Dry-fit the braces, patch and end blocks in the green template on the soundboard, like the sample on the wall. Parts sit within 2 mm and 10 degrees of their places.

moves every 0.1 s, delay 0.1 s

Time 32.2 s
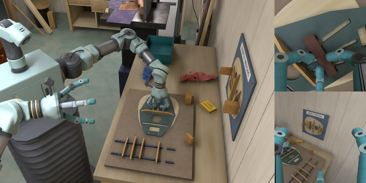C541 R459650404596507529525534409142t500418647i571541647m429541647e375683335 L530757509500600500520500598025t500522633i517489631m484490631e486677561

hold
L500498501500499499500
L501499501
L501499501500500498500
L500500500500500499500
L499500500
L498501500
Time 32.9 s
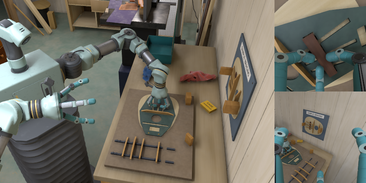C541 R459650404596507529525534409142t500418647i571541647m429541647e375683335 L531757510501600500519500598025t500522633i517489631m484490631e486677561

L498501500
L498502500
hold
L499501500
hold
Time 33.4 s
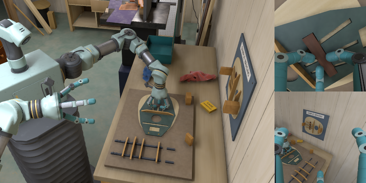C541 R459650404596507529525534409142t500418647i571541647m429541647e375683335 L531758510501600500519500598025t500522633i517489631m484490631e486677561

hold
hold
hold
L499500500t500500499i502500501m498500501
Lt500507502i508496504m491496504
Lt500513503i513493505m486493505
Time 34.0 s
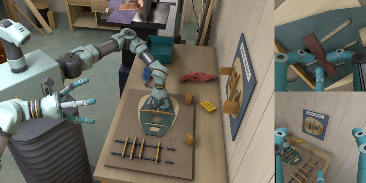C541 R459650404596507529525534409142t500418647i571541647m429541647e375683335 L531759510501600500519500598028t500522633i519489632m482489632e486677561

Lt500514504i513493505m486493505
L498500501t500513503i513493505m487493504
L498500501t500509502i511494504m489495503
L499499501t500507502i510494504m491495503
L499495501t500504501i510495504m495498502
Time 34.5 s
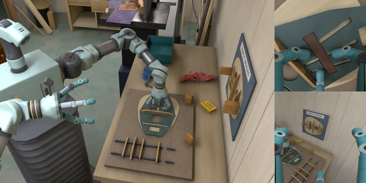C541 R459650404596507529525534409142t500418647i571541647m429541647e375683335 L531758510501600500519500598054t500537635i529483635m469482636e486677561

L498489499t500502500i509495504
L498482492t500499499i504498502m497499501
L496475484t500497500m502501500
L496474475t500497501i496503499m503501499
L495477470i495503498m504502499
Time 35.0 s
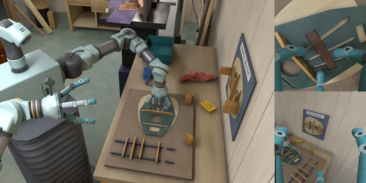C541 R459650404596507529525534409142t500418647i571541647m429541647e375683335 L530751506501600500519500598062t500537636i536479639m467481638e487677560

L496483471i495503498
L497489477
L497494486
L498497493
L498498498
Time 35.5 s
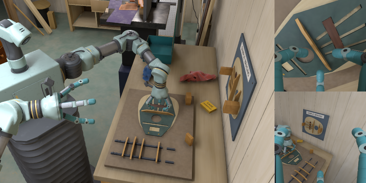C541 R459650404596507529525534409142t500418647i571541647m429541647e375683335 L529747497501600500519500598056t500536637i531482637m469482637e491677556

hold
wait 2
Lt500502501i501499501m498499501
Lt500512507i510494507m489494507
Lt500525511i525485511m475485511
Lt500537509i533481509m467481509
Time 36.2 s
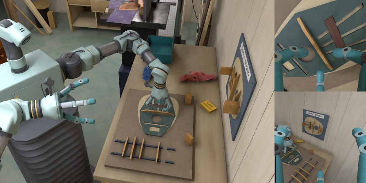C541 R459650404596507529525534409142t500418647i571541647m429541647e375683335 L529747497501600500519500598069t500543641i536479641m463479641e491677556

Lt500533503i529483503m471483503
Li518490499m482489499
Lt500509498
Li503498499
hold
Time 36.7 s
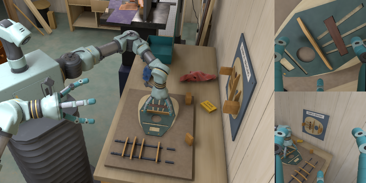C541 R459650404596507529525534409142t500418647i571541647m429541647e375683335 L529747497501600500519500598142t500581647i571459647m429459647e491677556

hold
L498496494500501500500t500488500i493504500m507505500
L497493487500504500500t500487500i489506500m510506500
L497490476500509500500t500488500i490506500
L496489468500515499500t500493500i491505500m508505499
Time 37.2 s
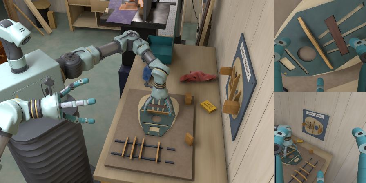C541 R459650404596507529525534409142t500418647i571541647m429541647e375683335 L529747495501600500521500598128t500571647i562464647m437464647e492678554

L495490460500523500500t500495500i490506500m509505500
L494491454500529500500t500495500i490506500m509505500e524500468
L494492449500534500500t500495500i490506500m510506500e526499462
L494493446500538500500t500494500i490506500m510506500e527497457
L494495445500540500500t500493500i490506500m510506500
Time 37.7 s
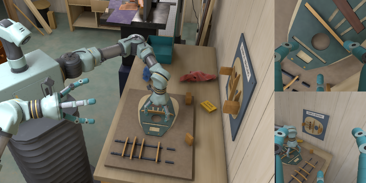C541 R459650404596507529525534409142t500418647i571541647m429541647e375683335 L528743478501600499554500584102t500562647i549472647m450471647e501678542

L493496444501542500500t500492500i490506500m510506500
L493497444500542499500t500492500i490506500m510506500
L493499444500542499500t500492500i490506500m510506500
L493500444500542500500t500492500i489506500m511506500
L493501444500542500500t500489500i489506500m511506500
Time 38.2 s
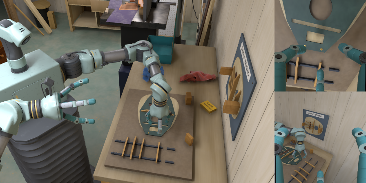C541 R459650404596507529525534409142t500418647i571541647m429541647e375683335 L525743456501600500591500541071t500550647i534480647m464480647e509677522

L493502445500539500500t500488500i490506500m511506500
L493504447500536500500t500488500i495503500m505503500
L494506451500530500500t500488500i496502500m505503500
L494508457500524500500t500491500m501501500
L495510468500516499500t500497499i494504498m507504498
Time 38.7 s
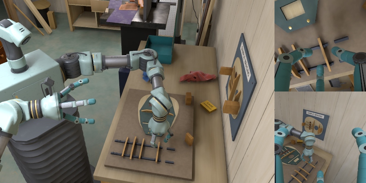C541 R459650404596507529525534409142t500418647i571541647m429541647e375683335 L523745434500600500600500492043t500533647i524486647m475486647e513677502

L496510479t500497500i499501500m502501500
L498507489t500497499i498501499m503502499
L498503496t500494499i495503498m505503498
Lt500499500i501499500m499500500
Lt500498499i498501499m503502499
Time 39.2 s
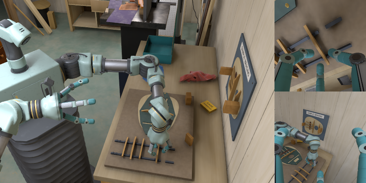C541 R459650404596507529525534409142t500418647i571541647m429541647e375682335 L522748427501600500598499481031t500526646i519489645m480489645e513679497

Lt500500501i504498502m496498502
Li503498501m497498501
L498502500500501501500t500497501i498501501m503501501
L498507501t500495500i496502500m504502500
L498511501t500495500
L498513501500501500500t500495500i496503500m505503500
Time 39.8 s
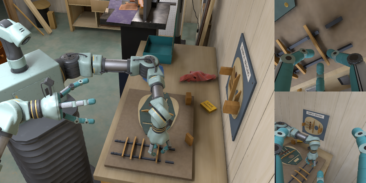C541 R459650404596507529525534409142t500418647i571541647m429541647e375683335 L522751427500600500598500480026t500522647i518490647m482490647e513680497

L498511501t500495500i496502500
Lt500495500i496502500m504502500
Lt500495500i496502500m505503500
Lt500495500i496503500m505503500
Lt500495500i496503500m505503500
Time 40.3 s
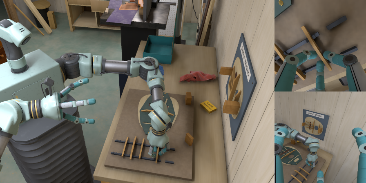C541 R459650404596507529525534409142t500418647i571541647m429541647e375682335 L522754428500600500598500480014t500515647i513492647m487493647e513682497

Lt500499500i495503500m505503500
Li495503500m500501500
Lt500500499i495503499
L499495500i494504499m499500499
L499490500t500496499i497503498m504503498
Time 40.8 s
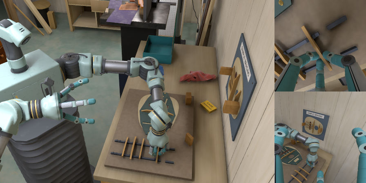C541 R459650404596507529525534409142t500418647i571541647m429541647e375683335 L522754428500600500598500480008t500515647i508494647m490494647e513682497

L500485507t500492497i494505496m509505496
L502484519t500489496i491507493m512507494
L505485535500501500500t500490495i490507493m511507494
L507487549499502499500t500490495m509507494
L509488560499503499500m510507494
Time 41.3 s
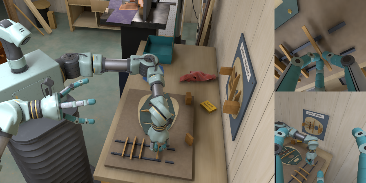C541 R459650404596507529525534409142t500418647i571541647m429541647e375682335 L523749434500600500598500479003t500514647i506495646m494495646e512679506

L511491568499503498500
L512493572500504498500
L512494573500504497500
L511495573500504497500
L511497573500504497500
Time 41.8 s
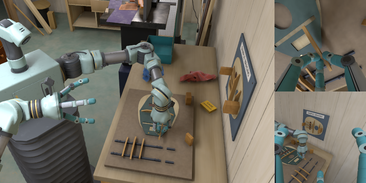C541 R459650404596507529525534409142t500418647i571541647m429541647e375683335 L529746464503600498596496474003t500514647i506495646m494495646e506677532

L511498574500504498500
L511500574500504498500
L511501572500504498500
L511502570500503498500
L510503563500503498500
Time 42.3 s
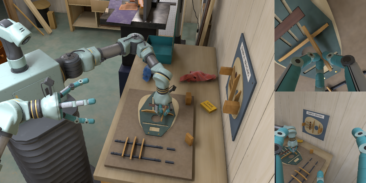C541 R459650404596507529525534409142t500418647i571541647m429541647e375683335 L535747493506600497595494469003t500514647i506495646m494495646e493677553

L508504555500502498500
L506506542
L503508528
L501507516
L500504507
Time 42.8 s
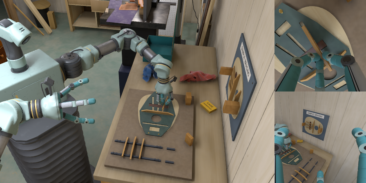C541 R459650404596507529525534409142t500418647i571541647m429541647e375683335 L538749509507600497594492467003t500514647i506495646m494495646e485677561

hold
Li491506494
hold
hold
L498502500501500501500i491507493
L497505500502500502500
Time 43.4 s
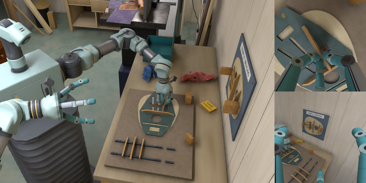C541 R459650404596507529525534409142t500418647i571541647m429541647e375683335 L538751510507600497594493467003t500514647i506495646m494495646e485677562

L497508500
L498507500
L499506500
L499503500
L498502500
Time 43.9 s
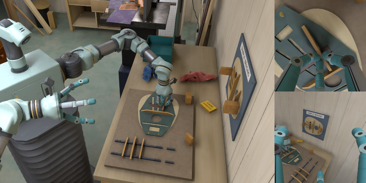C541 R459650404596507529525534409142t500418647i571541647m429541647e375683335 L538754510505600499594494467003t500514647i506495646m494495646e487677560

L498502500
hold
L499501499
hold
hold
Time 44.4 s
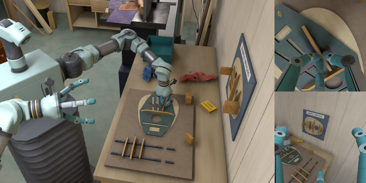C541 R459650404596507529525534409142t500418647i571541647m429541647e375683335 L538755510505600499594494467003t500514647i506495646m494495646e487678560

hold
L498498500
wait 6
Lt500495498i495503497m505503497
Lt500499500i499500500m501500500
Lt500502500i501499500m499499500
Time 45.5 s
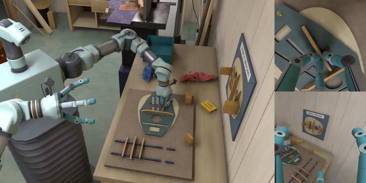C541 R459650404596507529525534409142t500418647i571541647m429541647e375683335 L537755510505600499594494467004t500514647i506495646m494495646e487678560

Lt500503500i502499500m497499500
L498497500t500504499i503499499m496499499
L498495500t500507499i509496500m491496500
L498490500t500511499i514493500m487493500
L498486499t500507500i512494501m488494501
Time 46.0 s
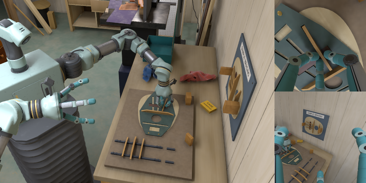C541 R459650404596507529525534409142t500418647i571541647m429541647e375683335 L537754510505600499594494467021t500522646i514491646m486491646e487677560

L494483489
L489483477500499500500
L482484461500499501500i502499500
L477486449500498501500
L473489440500497501500i501500500
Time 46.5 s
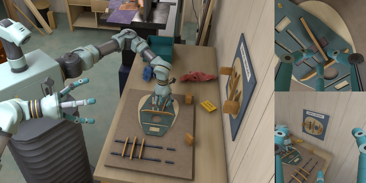C541 R459650404596507529525534409142t500418647i571541647m429541647e375683335 L533748500505600499595495468035t500526647i522487647m478487647e489677557

L470491435500496501500
Re501500500 L469493432500496502500e531497458
L468494431500496502500
L468495431500496502500
L468496431500496502500
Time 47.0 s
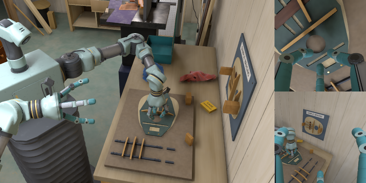C541 R459650404596507529525534409142t500418647i571541647m429541647e375683335 L521746473503600500596497473036t500526647i522487647m478487647e501677541

L468497431500496502500
L468498432
L469500434499497501500e522501435
L471501437499497501500
L474502444499497501500
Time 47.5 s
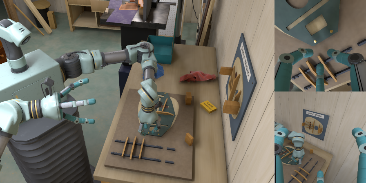C541 R459650404596507529525534409142t500418647i571541647m429541647e375683335 L509746447501600500597499478036t500526647i523487647m478487647e511677517

L478503454
L483505467500499501500
L489506479
L494504489
hold
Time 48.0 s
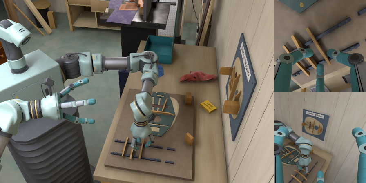C541 R459650404596507529525534409142t500418647i571541647m429541647e375682335 L503748433500600500598500480036t500526647i523487647m478487647e513679502

hold
hold
hold
L500505501500499500500t500495500i496502500m504503500
L500511501
L500514501t500495500i496502500m504503500
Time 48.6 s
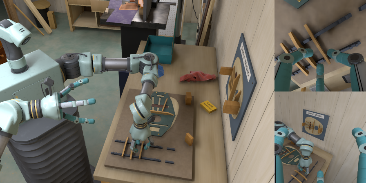C541 R459650404596507529525534409142t500418647i571541647m429541647e375682335 L503749433500600500598500480032t500524647i521488647m479488647e513680502

L500513501t500495500i496503500m504502500
L499508500500500499500t500495500i496503500m504502500
Lt500495500i496503500m505502500
Lt500495500i495502500m505503500
L499499500t500495500i495502500m505503500
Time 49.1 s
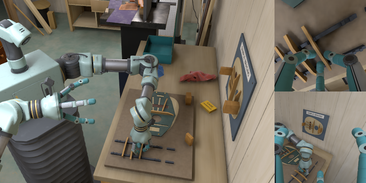C541 R459650404596507529525534409142t500418647i571541647m429541647e375682335 L503754433500600500598500480016t500515647i515492647m486492647e513682502

Lt500495500i495502500m505503500
Lt500499500i495503500m505503500
Li495503499m500500499
L499498500i495504499
L499493500i495504499m498500499
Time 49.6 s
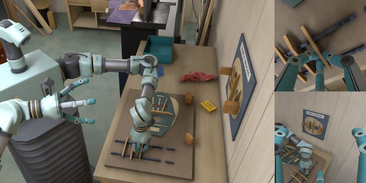C541 R459650404596507529525534409142t500418647i571541647m429541647e375682335 L503754433500600500598500480009t500514647i509494647m490493647e513682502

L499487502t500499499i495504500
L502484512t500497499i498502499m501501500
L506484525t500493497i495504496m505503497
L511486541500500499500t500490495i492507493m509506495
L515488553t500489495i490508493m510507494
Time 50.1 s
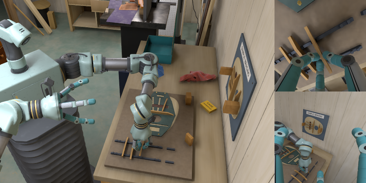C541 R459650404596507529525534409142t500418647i571541647m429541647e375682335 L505749439501600500598499480005t500513647i505494646m491494645e512679509

L519490562500500498500i492508494m508506496
L520492567500500498500
L521493569500500498500
L521495570500500498500
L521496571500500497500
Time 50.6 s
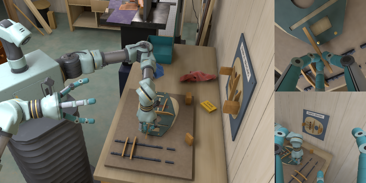C541 R459650404596507529525534409142t500418647i571541647m429541647e375683335 L514746465503600499598497480004t500513647i504495646m492495645e504677535

L521498571500500497500
L521499571500500497500
L521500570500500497500
L520501568
L519502565500500498500
